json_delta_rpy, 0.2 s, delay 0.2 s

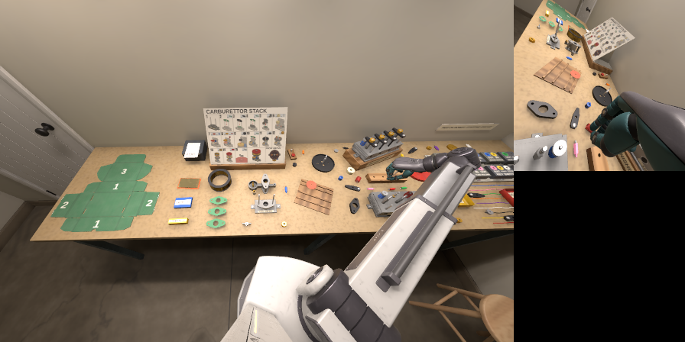R 636 -239 1017, 0 1 -100, 32 95 1, 0, tips 15 41 122, 24 52 120, 6 52 123, -9 32 79, -18 32 70. Base. Camera 22 194 1678, 54 20 -82, 34 -94 0

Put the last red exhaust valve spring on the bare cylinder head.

{"arm": {"position": {"x": 19.0, "y": 35.4, "z": -7.0}, "rotation": {"roll": -0.1, "pitch": 0.1, "yaw": -0.8}, "grip": 0.42, "thumb": {"thumb_x": 0.0, "thumb_y": -5.7, "thumb_z": -1.3}, "index": {"index_x": -1.6, "index_y": 6.0, "index_z": -0.2}, "middle": {"middle_x": 0.0, "middle_y": 6.1, "middle_z": -1.3}}}
